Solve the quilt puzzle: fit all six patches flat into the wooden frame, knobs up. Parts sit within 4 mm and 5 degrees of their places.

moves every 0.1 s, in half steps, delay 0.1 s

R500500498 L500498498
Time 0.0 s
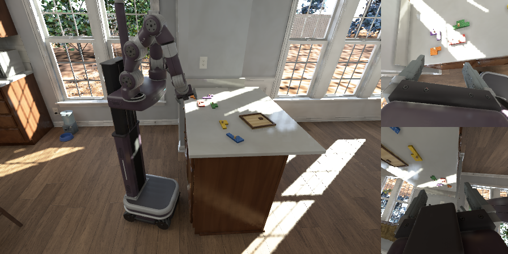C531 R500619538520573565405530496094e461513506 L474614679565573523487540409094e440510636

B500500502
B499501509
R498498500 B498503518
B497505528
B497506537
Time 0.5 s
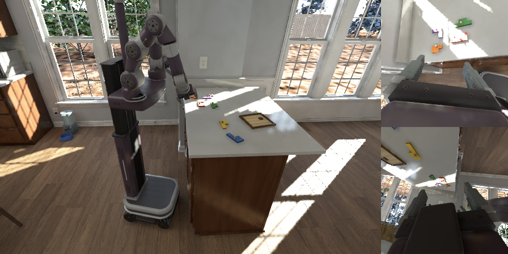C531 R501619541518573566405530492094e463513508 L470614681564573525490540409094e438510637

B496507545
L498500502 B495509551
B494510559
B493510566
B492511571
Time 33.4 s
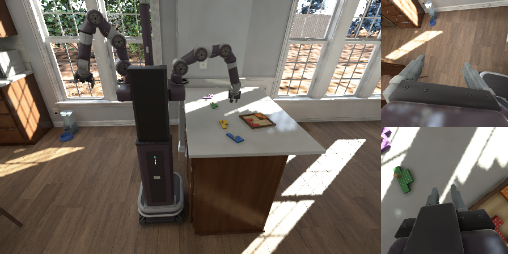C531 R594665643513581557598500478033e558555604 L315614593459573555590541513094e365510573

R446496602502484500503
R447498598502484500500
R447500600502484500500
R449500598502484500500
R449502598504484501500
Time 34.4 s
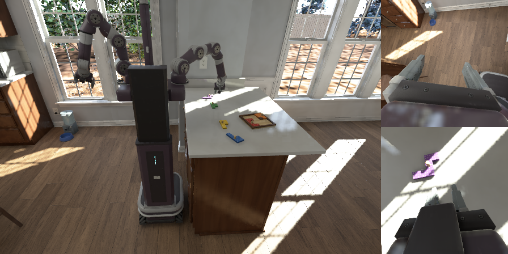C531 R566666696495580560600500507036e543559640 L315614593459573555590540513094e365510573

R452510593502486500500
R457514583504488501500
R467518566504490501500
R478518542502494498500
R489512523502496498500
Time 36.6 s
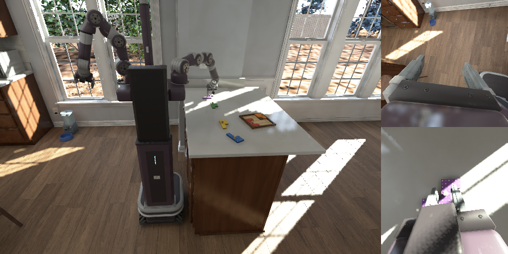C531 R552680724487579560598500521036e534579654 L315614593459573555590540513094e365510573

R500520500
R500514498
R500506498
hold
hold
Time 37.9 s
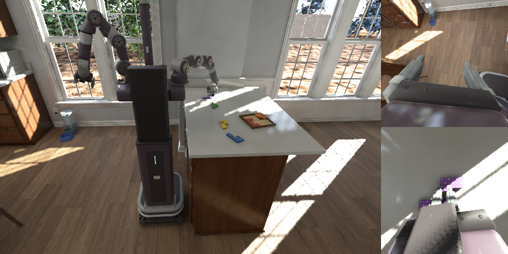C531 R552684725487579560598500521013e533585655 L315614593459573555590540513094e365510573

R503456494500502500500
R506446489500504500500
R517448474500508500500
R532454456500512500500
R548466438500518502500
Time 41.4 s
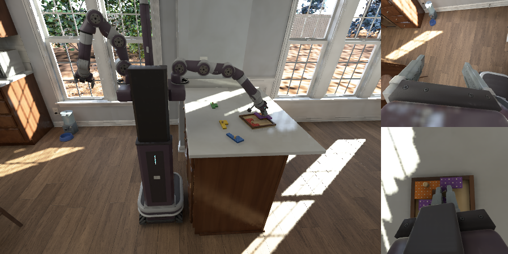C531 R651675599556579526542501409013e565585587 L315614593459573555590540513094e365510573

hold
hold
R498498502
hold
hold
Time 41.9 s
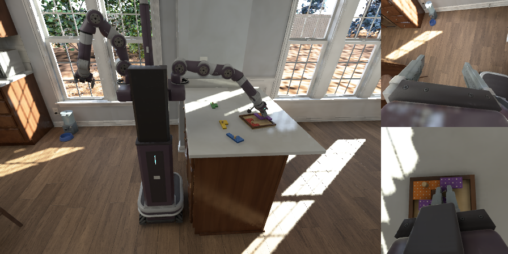C531 R651676599556579526542500409013e565587587 L315614593459573555590541513094e365510573

hold
hold
R496496503
R495496505
hold
hold
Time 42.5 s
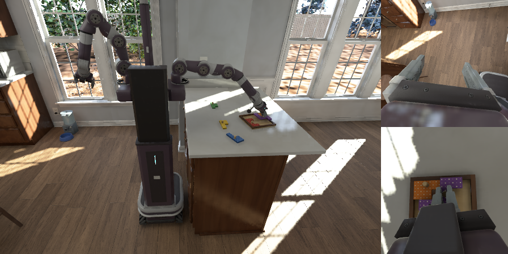C531 R651676600556579526542500409013e565586587 L315614593459573555590541513094e365510573

hold
R498498500
R496500499498500502500
R494504499
R494508501
R496510501
R498508502
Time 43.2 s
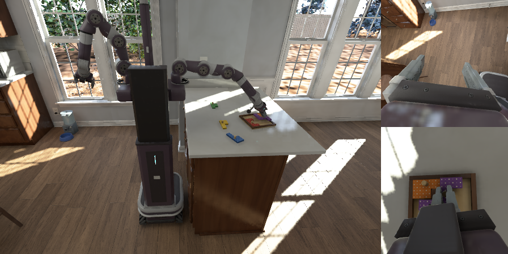C531 R651678599555579525542500409014e565587587 L315614593459573555590541513094e365510573

R500508502
R500508502
R498508502
R500506502
R499508504
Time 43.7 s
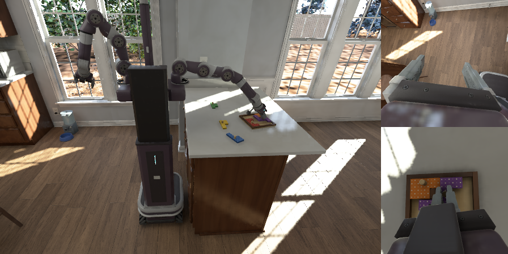C531 R651681599555579525542500409014e565591587 L315614593459573555590541513094e365510573

R498508504
R499502504500498500500
hold
hold
R498498502500500500510
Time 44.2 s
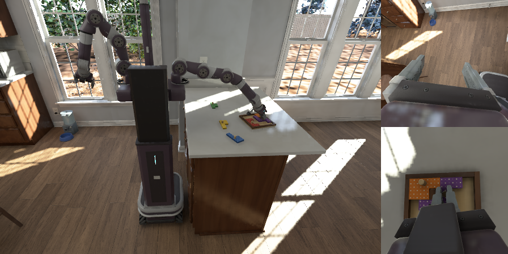C531 R651682600555579526543500410013e564594587 L315614593459573555590541513094e365510573

R498498502500500500509
hold
R498498500
hold
R498486502
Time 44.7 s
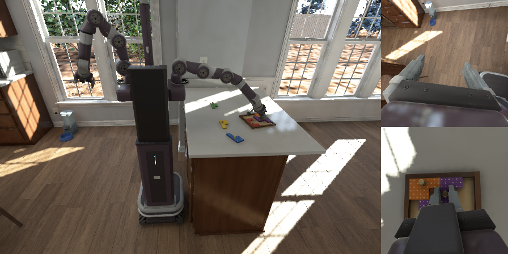C531 R651682600555579526543500410022e564594587 L315614593459573555590541513094e365510573

R496472503
R489460509
R478452515500498500503
R462452531
R442458545500496502503
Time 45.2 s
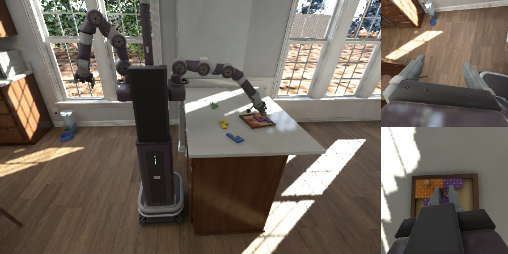C531 R649675601555579526543500410024e565583588 L315614593459573555590541513094e365510573

R424468559499492504500
R413476567500490502500
R406482573498490502500e476438543
R404486572498492502504
R404488574499492504500
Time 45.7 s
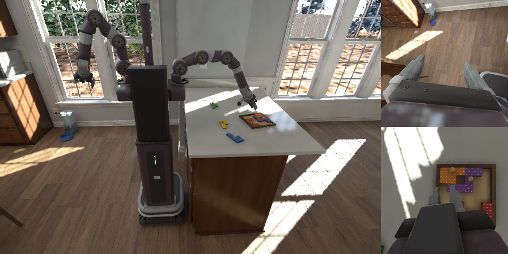C531 R630667616553580529548500412027e561563596 L315614593459573555590541513094e365510573

R406492575499490504503
R408492573500490502500
R408494573500490502500
R408498573500490502500
R408500575500492502500
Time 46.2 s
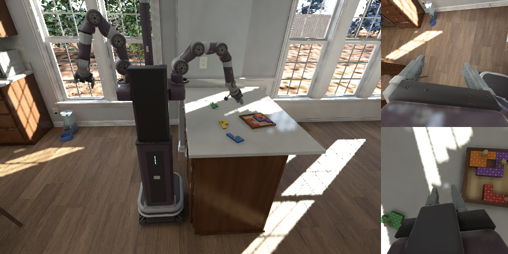C531 R606664635550581532554500416034e551553609 L315614593459573555590541513094e365510572

R408502575502492502500
R408504573502490502503
R408506571500490502500
R408508573500490502500
R410512573500490502500
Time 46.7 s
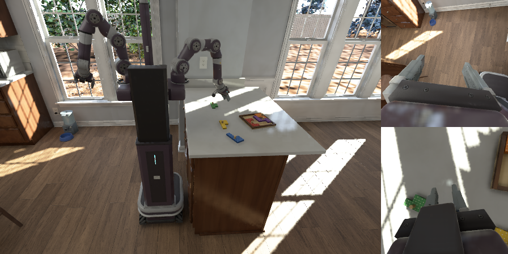C531 R581665653546582535560500420037e540551624 L315614593459573555590541513094e365510572

R410514571500492502500
R419516564500492500500
R433520554502492500500e465518554 Le502500500
R453522538
R471520522500496502500
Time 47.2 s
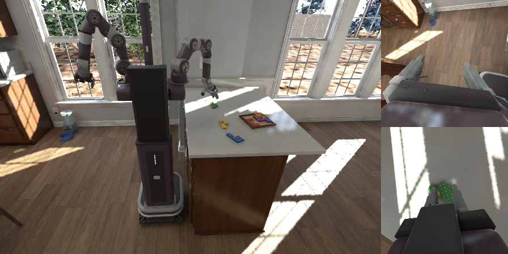C531 R560670670543582537566499425037e528554640 L315614593459573555590540513094e365510572

R487512510
hold
R498498500502500500500
hold
hold
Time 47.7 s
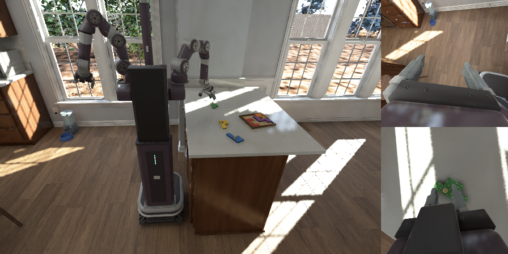C531 R556672673542582538567500426037e526556644 L315614593459573555590540513094e365510572

hold
hold
R502500498
R502502498
hold
hold
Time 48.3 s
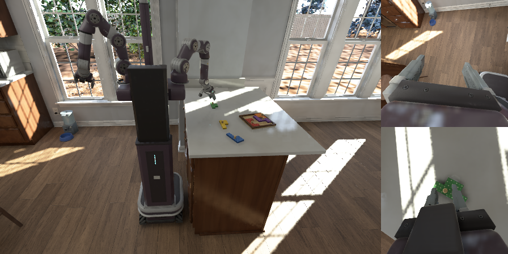C531 R556673673542582538567500426037e526556644 L315614593459573555590540513094e365510572

R502508502
R505520505
R507530507498500500500
R507534509
R503532504
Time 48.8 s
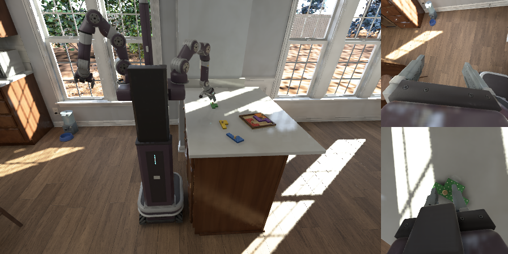C531 R557678675542582538567499426037e527560645 L315614593459573555591540513094e365510572

R502526500
R500520500
R498514500
R500506500
hold
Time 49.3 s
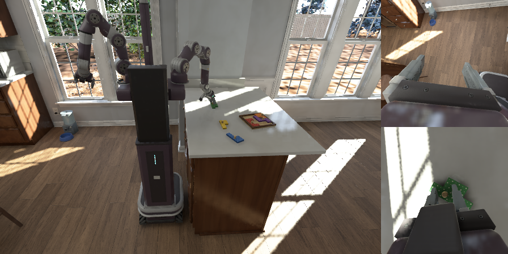C531 R557684675542582538567499426037e528567646 L315614593459573555590540513094e365510572

hold
R498498498500500500463
hold
hold
hold
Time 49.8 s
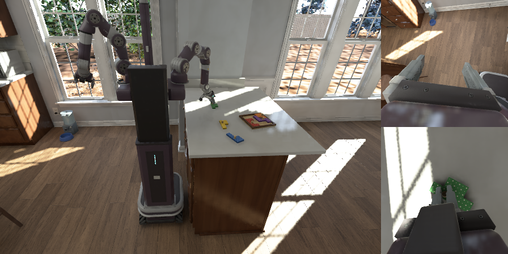C531 R557684675542582538567499426013e528567646 L315614593459573555590540513094e365510572

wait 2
R500488500
R500474500
R500458500
R500444500
R500434500
R500432498
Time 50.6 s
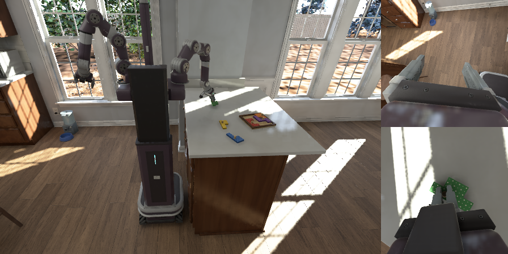C531 R557676675542582538567500426013e527559645 L315614593459573555590541513094e365510572

R500442498
R500456500502500500500
R500476502
hold
hold
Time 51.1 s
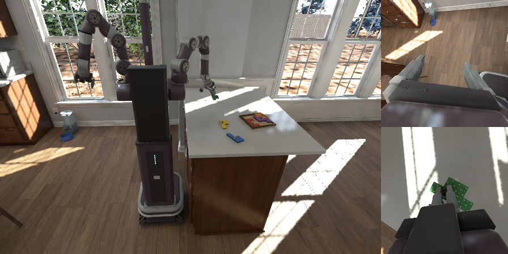C531 R557663675542582538567500426013e524547641 L315614593459573555590540513094e365510572

B499500500
B492504500
R500498498 B480510500
B467516500
B457521500
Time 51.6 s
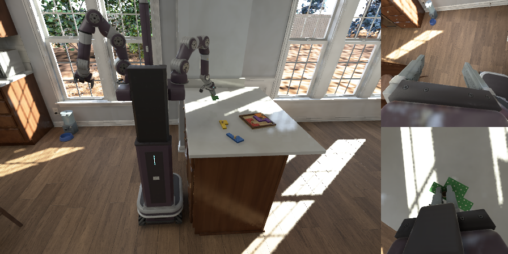C531 R557664673542583538567500426013e522547637 L314614591459573555590541513094e363510568

B450524500
B448525500
B453523501
B463518501
B475512500
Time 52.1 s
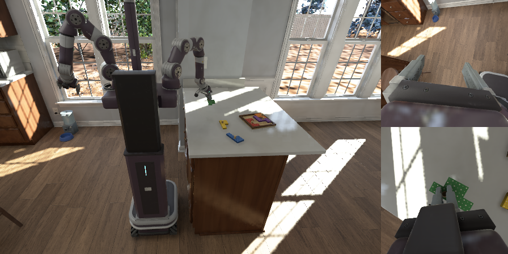C531 R545662644542582539567501426013e512547611 L302614562459573555591540514094e352510542

B487506500
B495501502
B493499505
B486498509
B479498513
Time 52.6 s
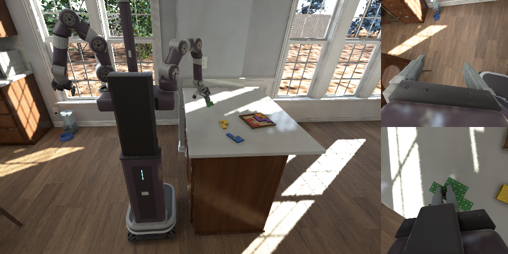C531 R542663639542582538568500426013e509547604 L300614555459573555590540514094e350510534

B473497517
B467497522
B461496526
B457495528
B452494531
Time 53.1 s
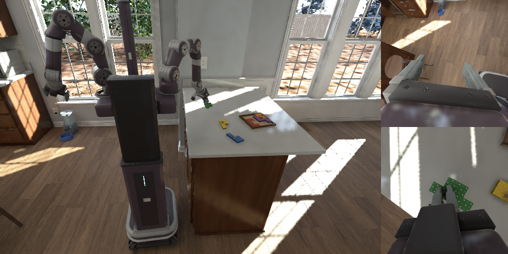C531 R537663630539582542573500431013e507547594 L302614529455573552589540520094e353510513

B448494534
B443494538
B439493540
B435492542
B434492543
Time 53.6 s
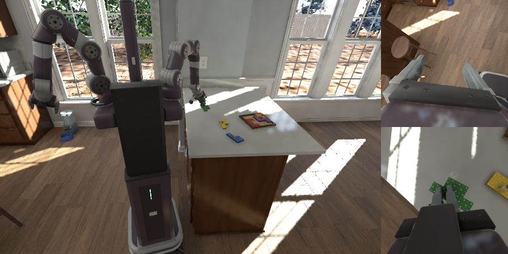C531 R530663616533582546581500442013e505547575 L310614485449573545586540532094e363510475

B432492545
B431491546
B429491547
B430491546
B430491546
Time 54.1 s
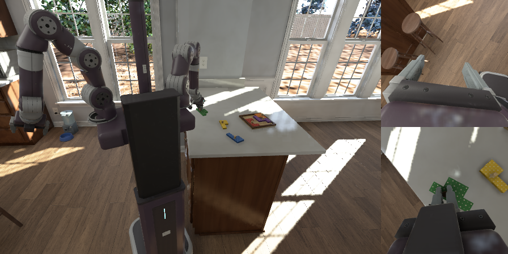C531 R523663596525582551590500456013e505547552 L329614430442573536579540546094e383510429

B429491546
B431492545
B434492544
B436492543
B439492540
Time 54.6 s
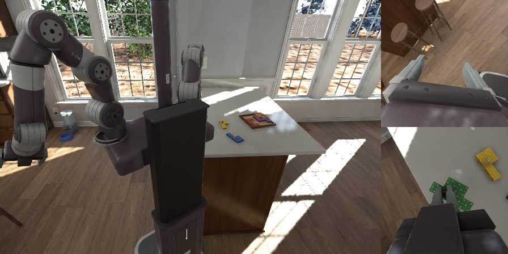C531 R521663576516582555596500472013e510547529 L358614378436573526570540559094e411510387

B442493537
B446494535
B451495532
B455495529
B461496525
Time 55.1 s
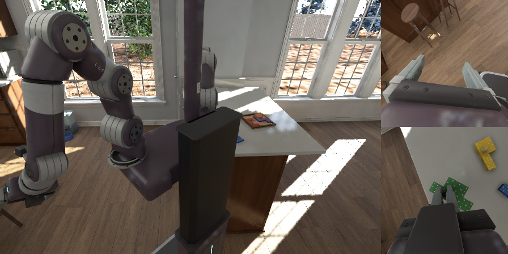C531 R521663559508582557599500486013e517547511 L387614341433573517561540568094e438510357

B467496522
B472497519
B479498515
B485499510
B491499506
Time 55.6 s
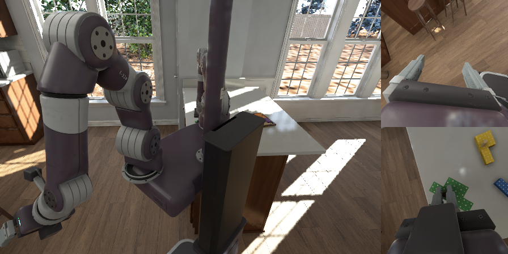C531 R523663549503582557600501493013e522547502 L406614322432573511556540573094e455510342

B495499503
B495495502
B491488505
B484481509
B478474512
